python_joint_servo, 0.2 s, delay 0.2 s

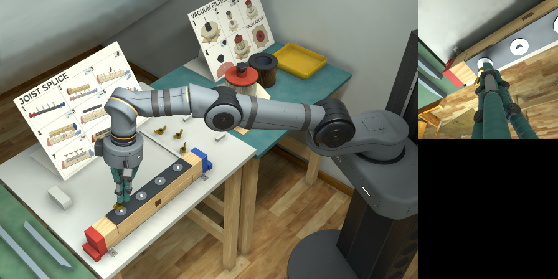R joints 10 7 69 24 -22 95 8, 757 -159 131, 17 7 -98, -80 -57 -18, 6. Torso joints 710. Base. Camera 820 678 1107, -26 -68 -69, -93 37 -1
arm.servo_j([0.176, 0.127, 1.206, 0.411, -0.378, 1.659, 0.135])
arm.gripper.move(0.006)
torso.move(0.710)
base.move(0.000, 0.000, 0.000)

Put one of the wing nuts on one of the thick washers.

arm.servo_j([0.160, 0.139, 1.229, 0.421, -0.374, 1.624, 0.149])
arm.gripper.move(0.000)
